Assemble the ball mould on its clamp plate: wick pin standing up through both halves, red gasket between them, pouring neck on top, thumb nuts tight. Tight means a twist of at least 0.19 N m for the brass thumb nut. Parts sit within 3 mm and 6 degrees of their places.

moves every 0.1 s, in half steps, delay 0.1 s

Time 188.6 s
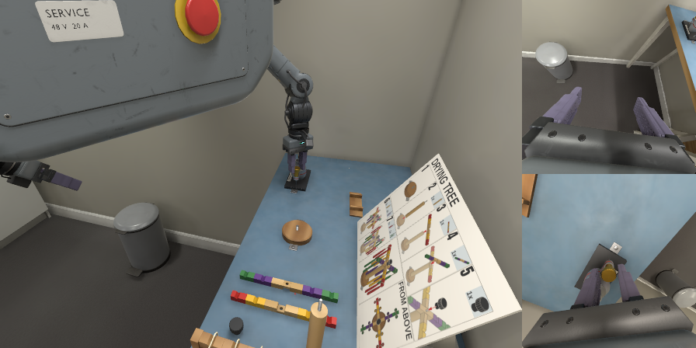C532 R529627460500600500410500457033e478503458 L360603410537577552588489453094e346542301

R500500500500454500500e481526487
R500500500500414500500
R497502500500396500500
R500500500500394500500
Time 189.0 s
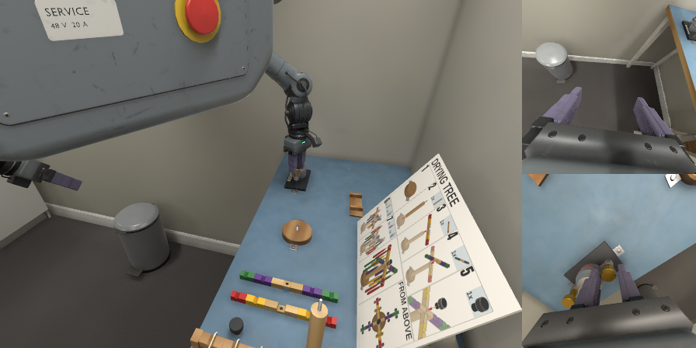C532 R529627460500600500437500422033e474507456 L360603410537577552588489453094e346542301

R502500499500394500500
R500500500501394502500
R500500500500394503500
R501500502500392500500
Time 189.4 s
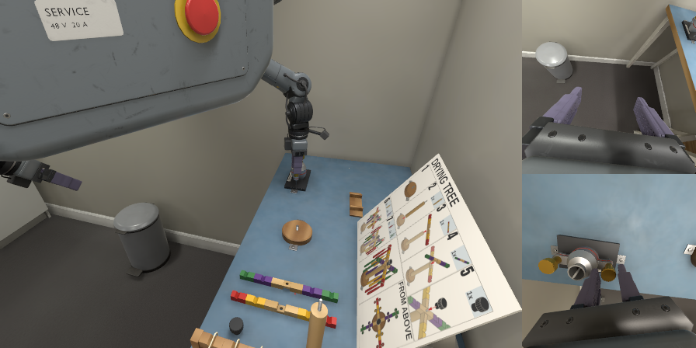C532 R529627460499600500514500401033e468517451 L361603410537577552588489453094e346542301

R501500502500394500500
R499500498500394500500
R500500500501394502500
R500502500501394502500
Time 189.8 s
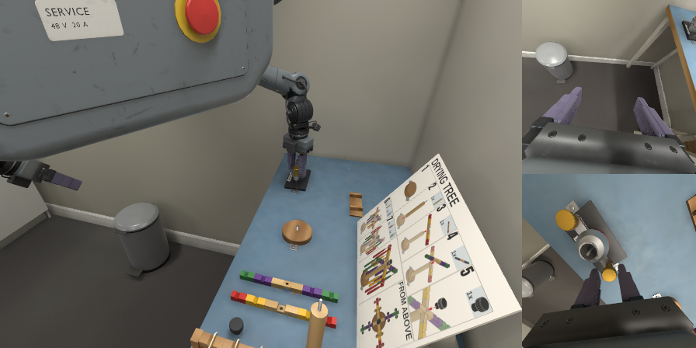C532 R529627460500600500582500443033e465526445 L361603410537577552588489453094e346542301

R500500500500392500500
R500500500500392500500e498520483
R500500500501394502500e502510493
R503500500501394502500e502504499
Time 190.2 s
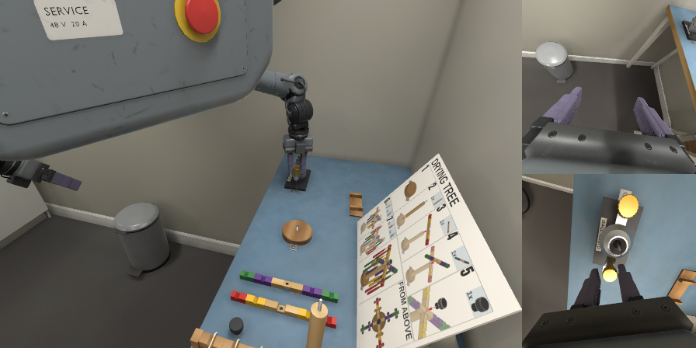C532 R529627460499600500598501521033e464532439 L360603410537577552588489453094e346542301

R502500499500394500500e500500500
R500500500500394500500e498498501
R498500501500392500500e500498503
R500500500500392500500e500498503
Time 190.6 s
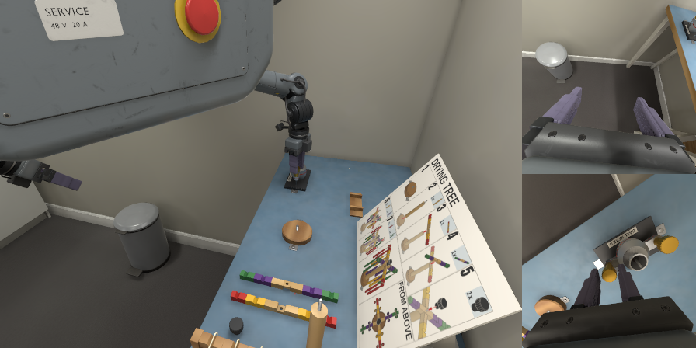C532 R529627460500600499551501586033e464533439 L361603410537577552588489453094e346542301

R500500500500394500500e500504497
R500500500500394500500e500500497
R500500497498394501500e500502497
R500500500500394500500e502502499
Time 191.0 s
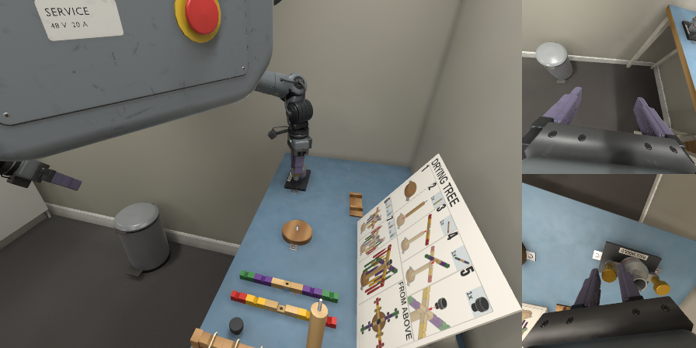C532 R529627460500600499472501596033e464533439 L360603410537577552588489453094e346542301

R500500500500392500500e499502498
R498500501500392500500e500504497
R500500500500394500500e500500500
R500500500500400500500
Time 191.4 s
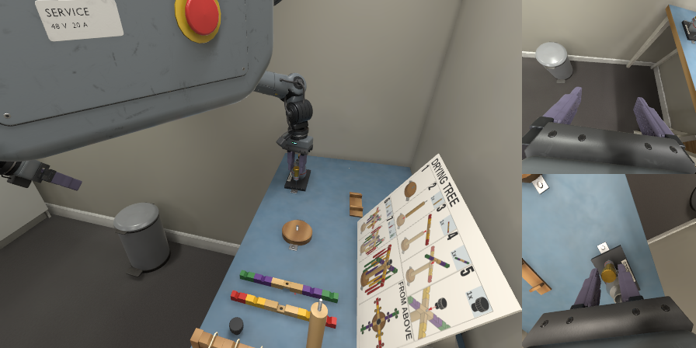C532 R529627460501600500411501545033e463534438 L361603410537577552588489453094e346542301

R501500502500438500500e502510493
hold
R501498502500498500500
R500498500500500500482
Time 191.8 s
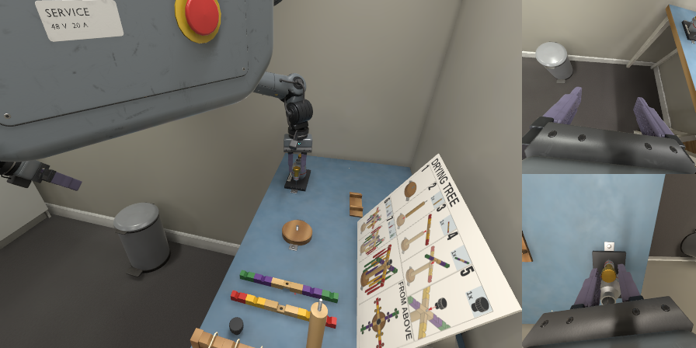C532 R529627460501600500400501509033e463535437 L361603410537577552588489453094e346542301

hold
hold
hold
hold
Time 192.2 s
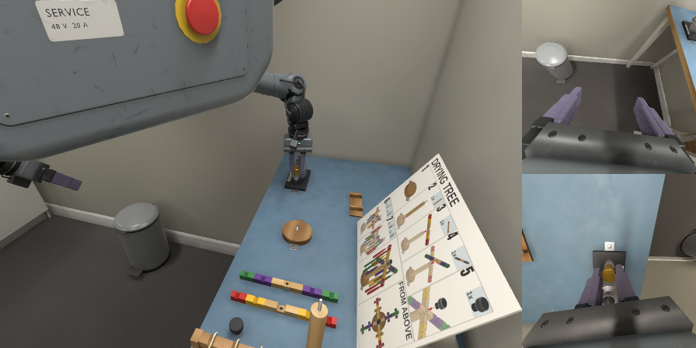C532 R529627460501600500400501509025e463535437 L361603410537577552588489453094e346542301

hold
R500502500500508500500
R500502500500542500500
R500502500500580500500
R500502500500596500500
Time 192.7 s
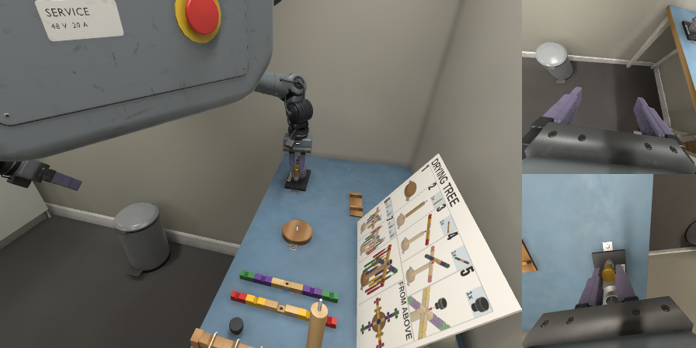C532 R529627460501600500405501530025e463533438 L360603410537577552588489453094e346542301

R500502500500598500500e505462530
R500502500500598500500
R500502500500598500500
R500500500500598500500
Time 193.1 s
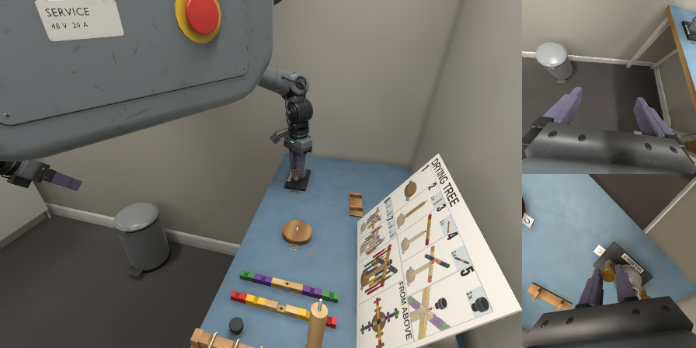C532 R529627460500600499451501587025e465526444 L361603410537577552588489453094e346542301

R500500500500600500500
R500500500500600500500e518458530
R499500498500598500500
R499500498500598500500
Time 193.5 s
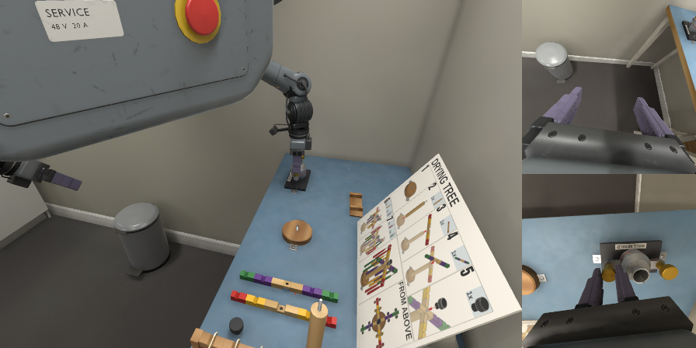C532 R529627460500600499525501597025e468518450 L361603410537577552588489453094e346542301

R499500498500600500500e515478514
R499500498500598500500e509488508
R499500498500598500500e504492505
R499500498500600500500e499504498
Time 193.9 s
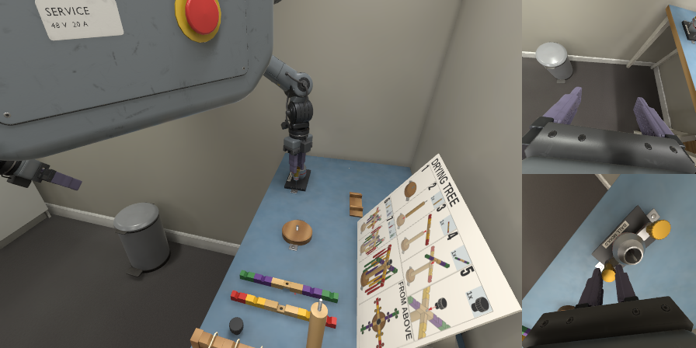C532 R529627460499600499584501554025e471512453 L361603410537577552588489453094e346542301

R499500498500600500500e500500500
R499500498499598498500e501496502
R499500498499596498500e497504497
R498500501500580500500
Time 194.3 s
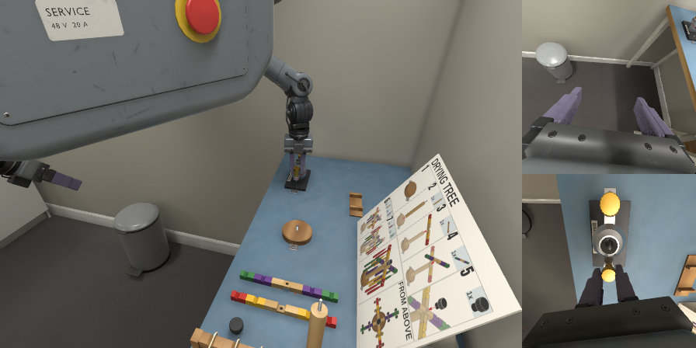C532 R529627460500600499598500482025e471512454 L361603410537577552588489453094e346542301

R498502501500564500500e501498502
R498500501500558500500e497506497
R498500501500552500500
R498500501500532500500
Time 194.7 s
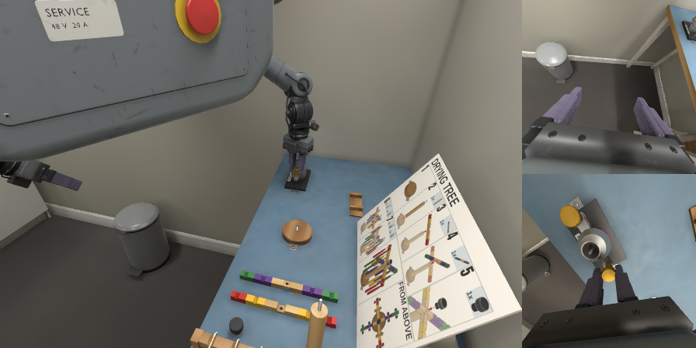C532 R529627460500600500578500438025e471512453 L361603410537577552588489453094e346542301

hold
hold
R500500500501524502500e495510494
R500500500501546502500
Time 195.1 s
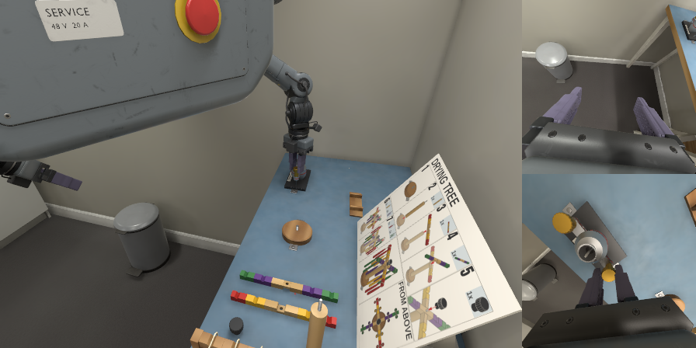C532 R529627460500600500570500429025e472511454 L361603410537577552588489453094e346542301

R500500500500552500500e504492505
R498500501500552500500e501498502
R500500500500552500500e495504497
R500500500500552500500
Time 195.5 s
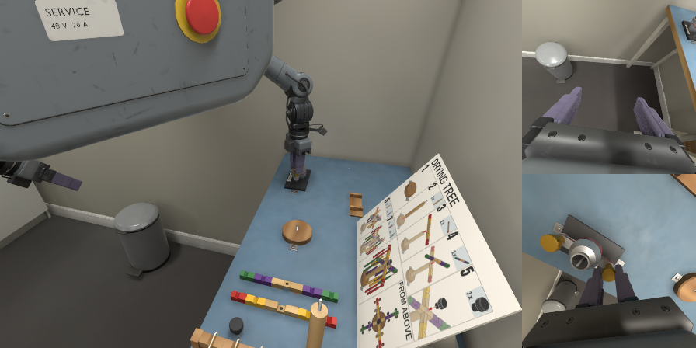C532 R529627460499600500539500408025e472512454 L361603410537577552588489453094e346542301

R500500500500552500500e500500500
R500500500500550500500e497504497
R500500500500532500500
R500500500
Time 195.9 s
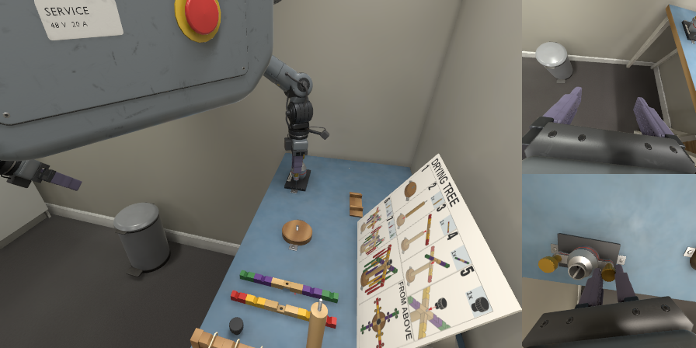C532 R529627460499600500504500400025e471512454 L360603410537577552588489453094e346542301

hold
hold
R500500500500502500510
R500500500500502500508
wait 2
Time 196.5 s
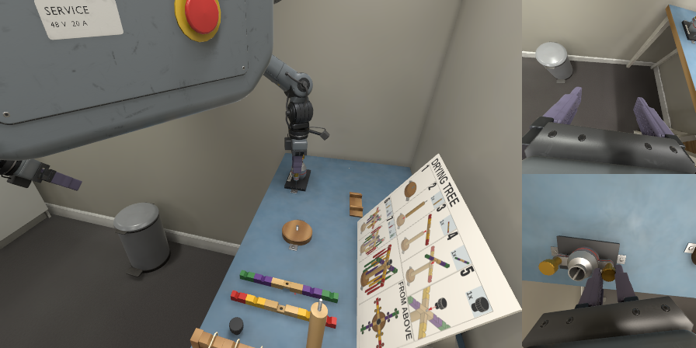C532 R529627460499600500502500400026e472512454 L361603410537577552588489453094e346542301

hold
hold
R500478500
R501458502500498500500
R503450513500490500500
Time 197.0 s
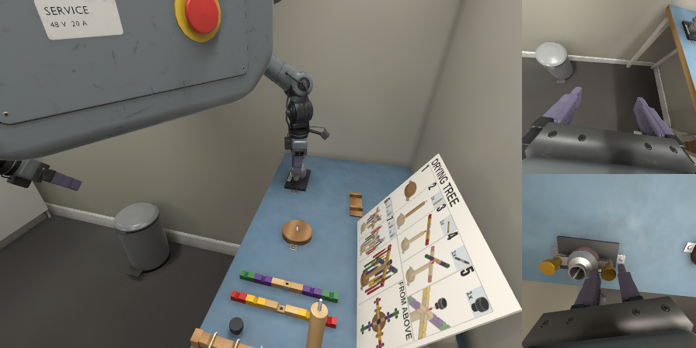C532 R529625460499600500501500400033e471510454 L361603409537577552588489453094e346542301

R507456523500482500500
R509470532500476500500
R512486538499472498500
R513496542499470498500
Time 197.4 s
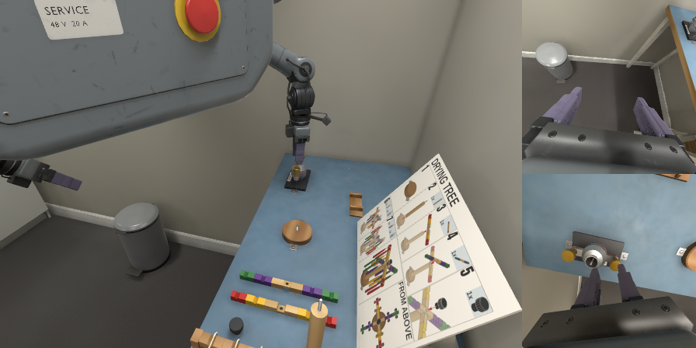C532 R531616465500600501514501401033e470506455 L361603410537577552588489453094e346542301

R513502545500468500500
R514506546500466500500
R514508546500466500500
R513514545500466500500
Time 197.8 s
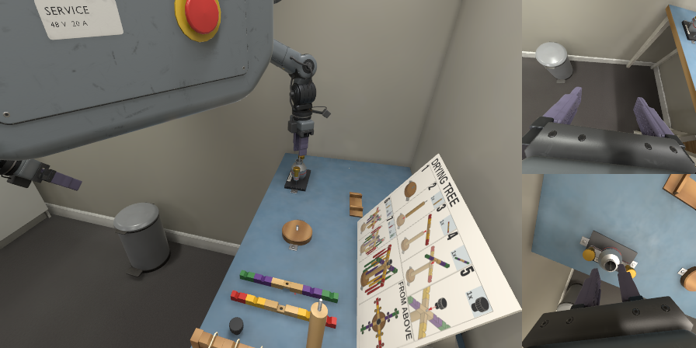C532 R534616475500600500538500407033e474508456 L361603410537577552588489453094e346542301

R512522540500470500500
R509530529501478502500
R505536517501486502500
R502534509
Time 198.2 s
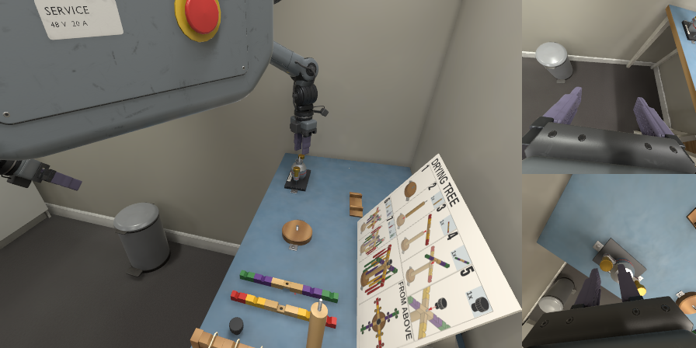C532 R536621483500600499557500418033e480513456 L361603410537577552588489453094e346542301

R500528503
R500516500
R500506500
R500502500
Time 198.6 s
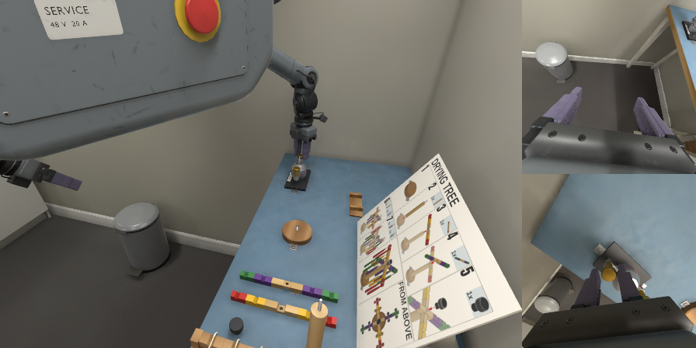C532 R537627484499600500559500419033e483517455 L361603410537577552588489453094e346542301

hold
hold
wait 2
R500500500500492497500
R500500500502458499500
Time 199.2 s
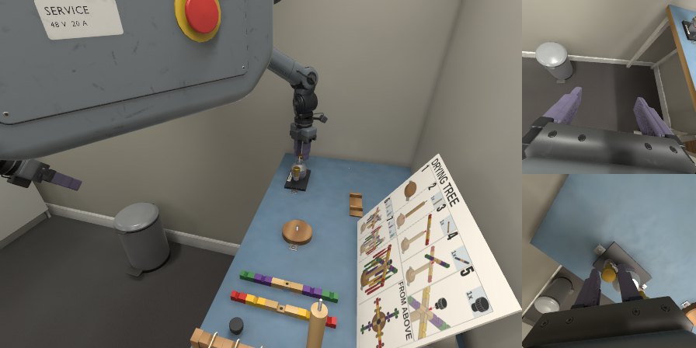C532 R537627484500600500559500419033e483517455 L361603410537577552588489453094e346542301

R500500500500420500500
R500500500500404500500
R498500501500408500500
R498500501500444500500
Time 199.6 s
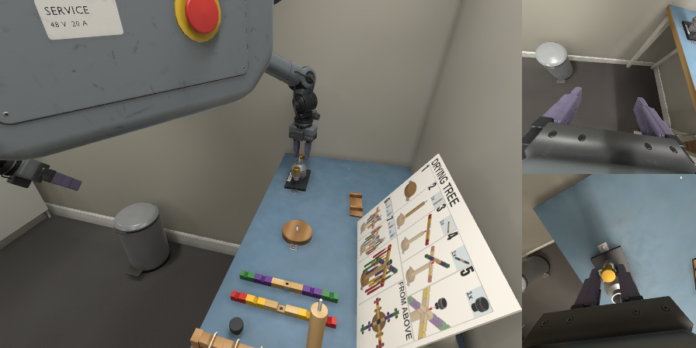C532 R537627484500600500591500459033e481522452 L361603410537577552588489453094e346542301

R500500500500482500500
hold
R500500500500500500482
hold
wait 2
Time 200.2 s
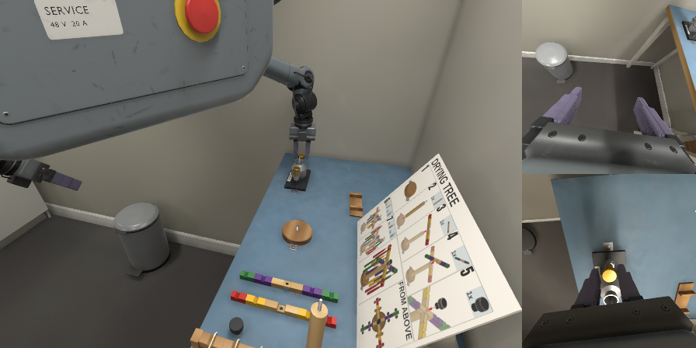C532 R537627484500600500599500483033e480525451 L361603410537577552588489453094e346542301

hold
hold
R499500498498504501500
R499500498498522501500
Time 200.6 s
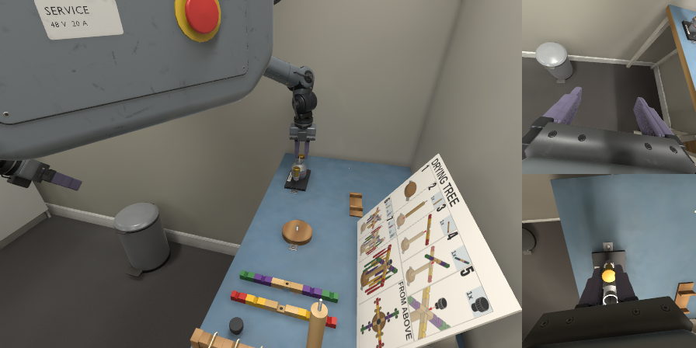C532 R537627484501600500598499483025e480525451 L361603410537577552588489453094e346542301

R499500498500544500500
R499500498500554500500
R499500498500554500500
R499500498500554500500
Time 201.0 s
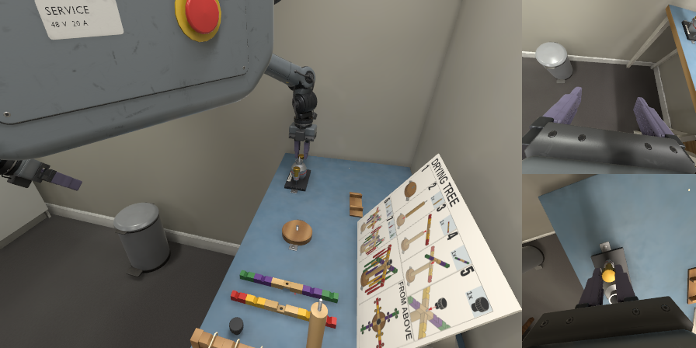C532 R537627484500600500590500457025e481522452 L361603410537577552588489453094e346542301

R499500498500552500500
R499500498500532500500
R500500500500512500500
hold
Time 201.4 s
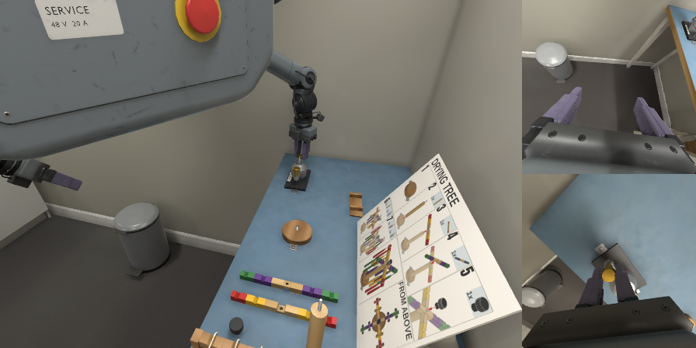C532 R537627484501600500572500430025e482519454 L361603410537577552588489453094e346542301

hold
R500500500500524500500
R500500500500546500500
R500500500500552500500
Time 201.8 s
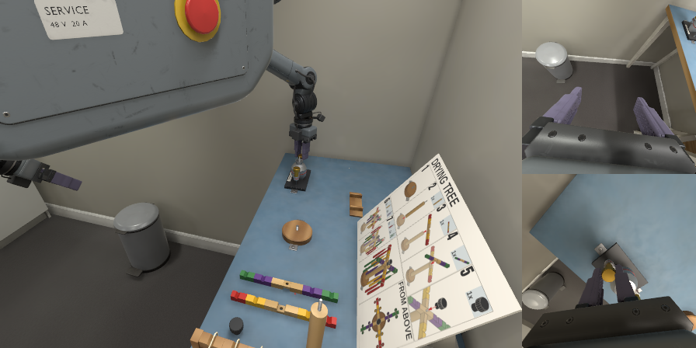C532 R537627484500600500566500425025e482518455 L361603410537577552588489453094e346542301

R500500500500552500500
R500500500500552500500
R500500500500552500500e503494503
R500500500500552500500e500502500
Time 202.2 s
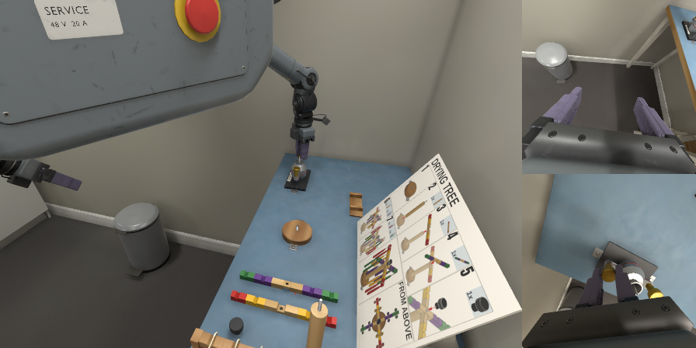C532 R537627484500600500532500405025e484513457 L361603410537577552588489453094e346542301

R500500500500548500500e499504498
R500500500500530500500
hold
R500500500500504500500
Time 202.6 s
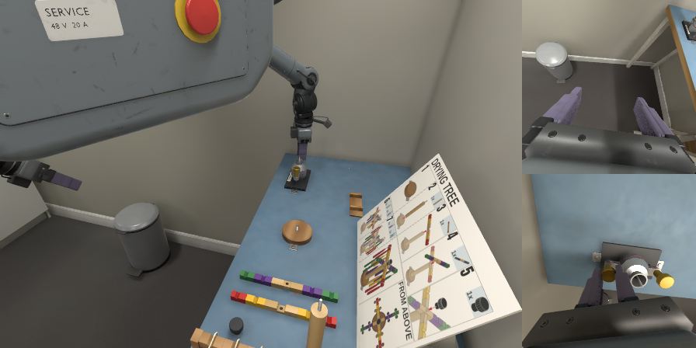C532 R537627484500600500501500400025e484514457 L361603410537577552588489453094e346542301

hold
hold
R500500500500522500500e500500500
R500500500500544500500e499502498
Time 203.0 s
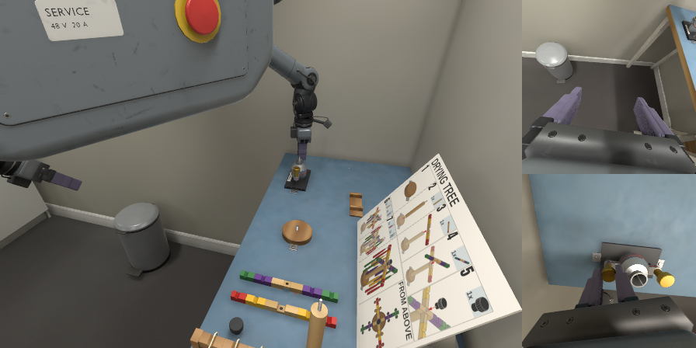C532 R537627484500600500500500400025e484514457 L360603410537577552588489453094e346542301

R500500500499552498500
R500500500499552498500
R500500500500552500500
R500500500500552500500
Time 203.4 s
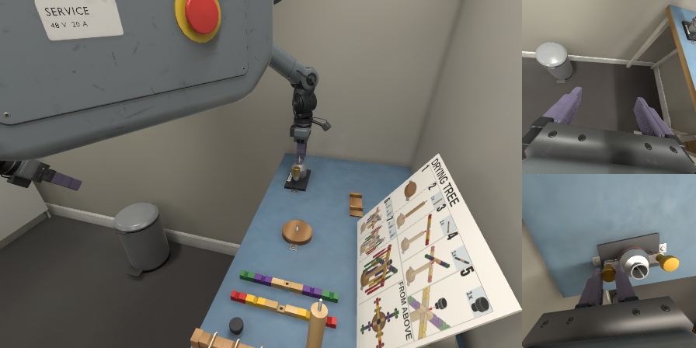C532 R537627484500600499465499406025e485512457 L361603410537577552588489453094e346542301

R500500500500552500500
R500500500500548500500e511486506
R500498500500530500500
hold
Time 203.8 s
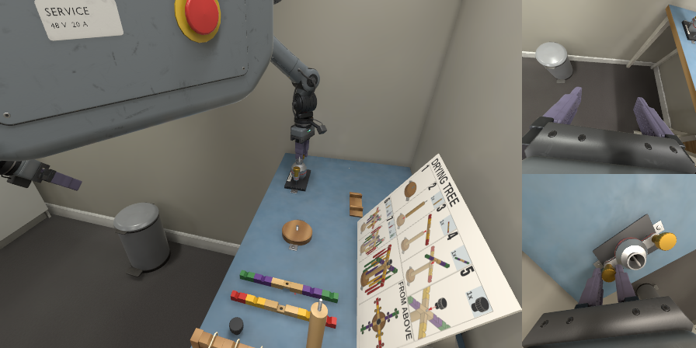C532 R537627484500600499433499426025e488508459 L361603410537577552588489453094e346542301

hold
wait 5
R500496500500500500510
R500496500500500500509
hold
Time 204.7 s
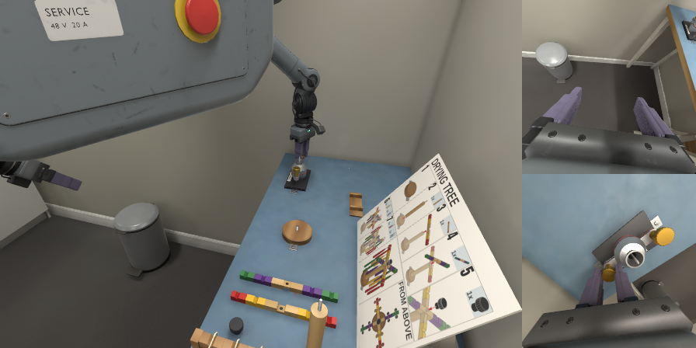C532 R537627484500600499429500429025e488508459 L360603410537577552588489453094e346542301

hold
hold
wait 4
R500502500
hold
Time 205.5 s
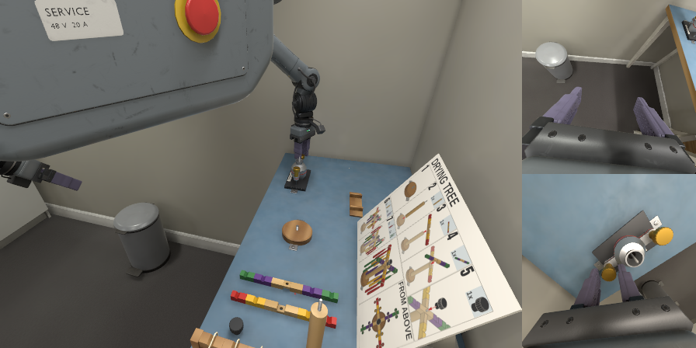C532 R537627484500600499429499429034e488508459 L361603410537577552588489453094e346542301

R500502500
hold
hold
hold
R500478500
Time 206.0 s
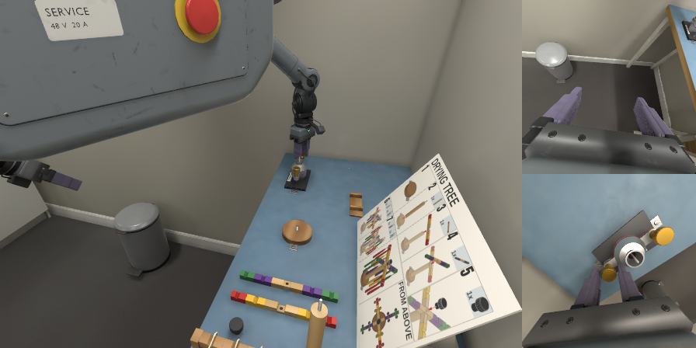C532 R537627484500600499429499429034e488508459 L361603410537577552588489453094e346542301

R500454500500500500540
R497440497503496497540
R495438488506492495540
R493450477509486492540
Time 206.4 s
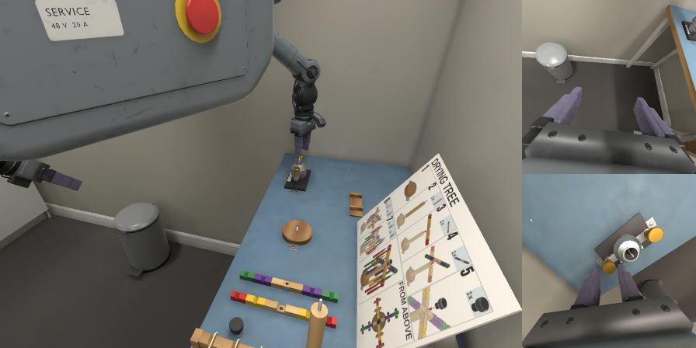C532 R537619484501600500430501428034e484502460 L361603410537577552588489453094e346542301

R492464470514480488540
R491474465518478487534
R488476465519476489500
R488476465521476487500e440506470
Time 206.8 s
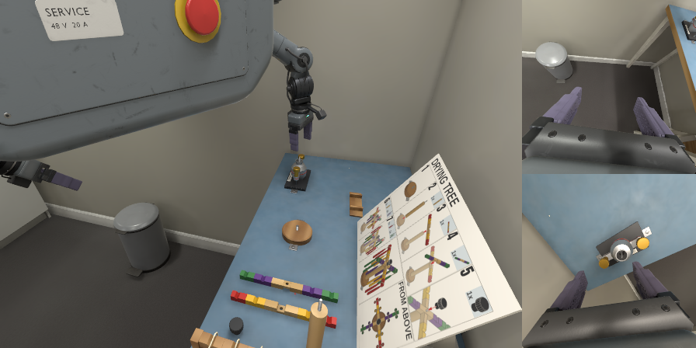C532 R535609478508599511441514420089e470497457 L360603410537577552588489453094e346542301

R488478465521476487500
R487480464521476490500
R488480468519478491500
R493484477513484494500
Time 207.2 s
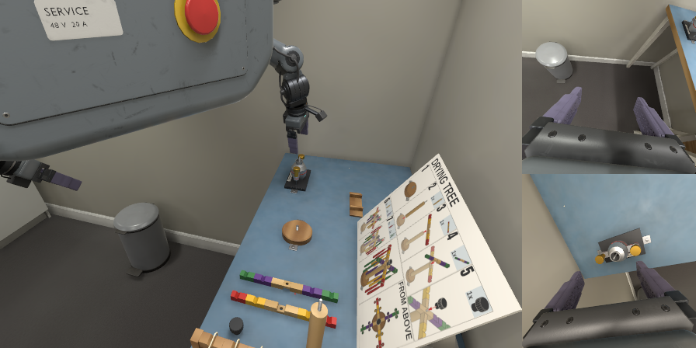C532 R532604470513595529459532415094e458498451 L360603410537577552588489453094e346542301

R495490486509490498500
R496494493504494499500
R497498497502498499500
R499500498
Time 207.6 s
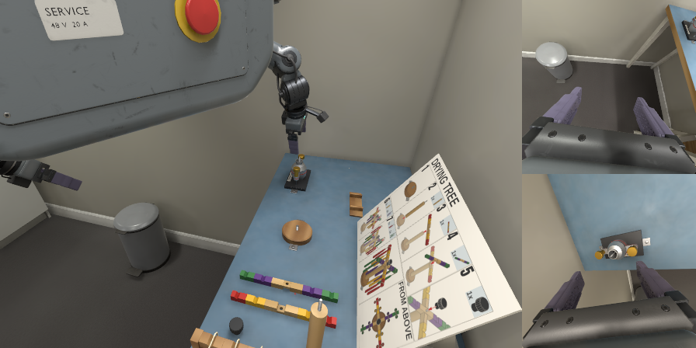C532 R530601466513592537468540414094e455499449 L361603410537577552588489453094e346542301

hold
hold
hold
hold
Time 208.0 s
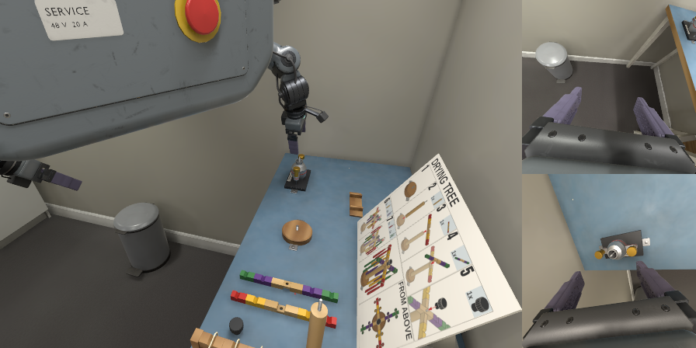C532 R530601466514592537468540414094e454499449 L361603410537577552588489453094e346542301

hold
hold
hold
hold
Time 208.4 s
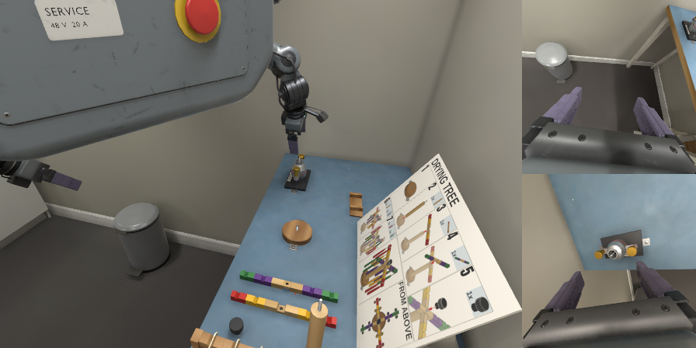C532 R530601466514592537468540414094e454499449 L361603410537577552588489453094e346542301

done
